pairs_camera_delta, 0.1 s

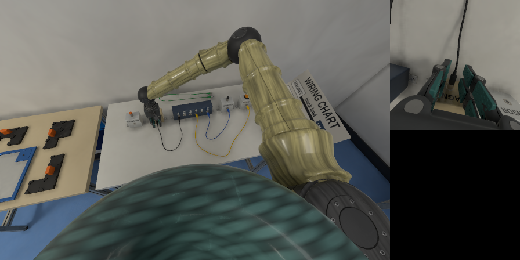R -244 -48 912, -1 55 84, -98 18 -12, 28. Base. Head -14 57. Camera 798, 0 -55 -84

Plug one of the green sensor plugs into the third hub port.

position x=+1 y=-14 z=-28 rotation rx=+0.0 ry=+0.1 rz=+0.0 | base forward=+0 left=+0 turn_left=+0.0
